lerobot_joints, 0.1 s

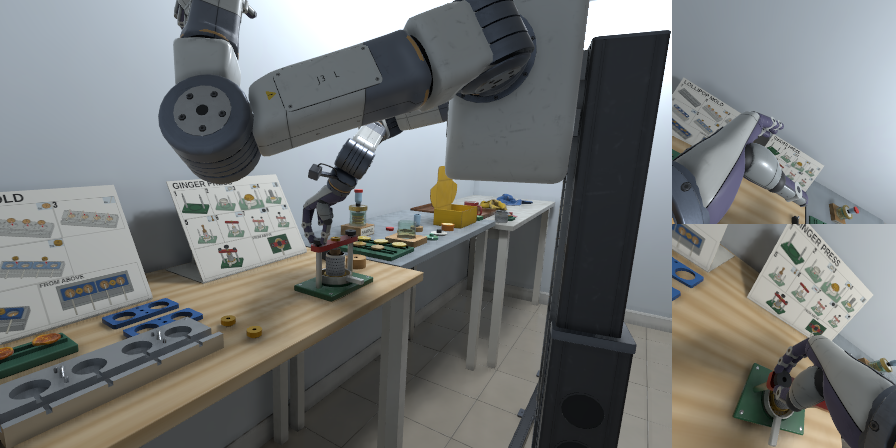R joints 82 24 -112 120 -141 93 -56, 452 -61 145, 0 0 -100, 94 -34 0, 19, tips 12 30 124, 24 59 124, 8 68 126, -10 43 56, -22 42 51. L joints 62 35 -13 117 63 -85 96, 554 140 605, 24 -91 -34, -95 -29 10, 96, tips 15 12 123, 21 -106 124, 4 -106 125, -13 -107 122, -28 -104 102. Torso joints 836. Base. Camera 2 779 368, 42 -89 -19, -90 -43 1
{"right_j1.pos": 81.5, "right_j2.pos": 23.7, "right_j3.pos": -111.5, "right_j4.pos": 119.6, "right_j5.pos": -141.1, "right_j6.pos": 92.7, "right_j7.pos": -55.6, "right_grip.pos": 19, "right_thumb_x.pos": 12.0, "right_thumb_y.pos": 29.9, "right_thumb_z.pos": 123.8, "right_index_x.pos": 24.4, "right_index_y.pos": 59.1, "right_index_z.pos": 124.5, "right_middle_x.pos": 8.3, "right_middle_y.pos": 67.8, "right_middle_z.pos": 125.9, "right_ring_x.pos": -9.9, "right_ring_y.pos": 42.8, "right_ring_z.pos": 55.9, "right_little_x.pos": -22.0, "right_little_y.pos": 42.1, "right_little_z.pos": 50.8, "left_j1.pos": 62.2, "left_j2.pos": 35.0, "left_j3.pos": -13.1, "left_j4.pos": 117.0, "left_j5.pos": 63.1, "left_j6.pos": -85.3, "left_j7.pos": 96.2, "left_grip.pos": 100, "left_thumb_x.pos": 15.0, "left_thumb_y.pos": 12.0, "left_thumb_z.pos": 123.1, "left_index_x.pos": 21.1, "left_index_y.pos": -105.6, "left_index_z.pos": 124.2, "left_middle_x.pos": 4.0, "left_middle_y.pos": -106.2, "left_middle_z.pos": 125.3, "left_ring_x.pos": -12.6, "left_ring_y.pos": -106.9, "left_ring_z.pos": 121.5, "left_little_x.pos": -28.1, "left_little_y.pos": -104.4, "left_little_z.pos": 102.2, "t1.pos": 836.3, "forward.pos": 0.0, "left.pos": 0.0, "turn_left.pos": 0.0}

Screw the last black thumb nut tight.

{"right_j1.pos": 81.6, "right_j2.pos": 24.2, "right_j3.pos": -111.6, "right_j4.pos": 120.0, "right_j5.pos": -140.8, "right_j6.pos": 93.1, "right_j7.pos": -55.4, "right_grip.pos": 4, "right_thumb_x.pos": 23.1, "right_thumb_y.pos": 60.0, "right_thumb_z.pos": 110.8, "right_index_x.pos": 21.7, "right_index_y.pos": 48.5, "right_index_z.pos": 120.5, "right_middle_x.pos": 5.3, "right_middle_y.pos": 46.9, "right_middle_z.pos": 116.9, "right_ring_x.pos": -10.0, "right_ring_y.pos": 43.0, "right_ring_z.pos": 55.7, "right_little_x.pos": -21.7, "right_little_y.pos": 42.2, "right_little_z.pos": 51.0, "left_j1.pos": 62.5, "left_j2.pos": 34.8, "left_j3.pos": -13.4, "left_j4.pos": 117.2, "left_j5.pos": 62.8, "left_j6.pos": -85.5, "left_j7.pos": 96.6, "left_grip.pos": 100, "left_thumb_x.pos": 15.0, "left_thumb_y.pos": 12.0, "left_thumb_z.pos": 123.1, "left_index_x.pos": 21.1, "left_index_y.pos": -105.6, "left_index_z.pos": 124.2, "left_middle_x.pos": 4.0, "left_middle_y.pos": -106.2, "left_middle_z.pos": 125.3, "left_ring_x.pos": -12.6, "left_ring_y.pos": -106.9, "left_ring_z.pos": 121.5, "left_little_x.pos": -28.2, "left_little_y.pos": -104.4, "left_little_z.pos": 102.2, "t1.pos": 836.4, "forward.pos": 0.0, "left.pos": -0.1, "turn_left.pos": 0.0}
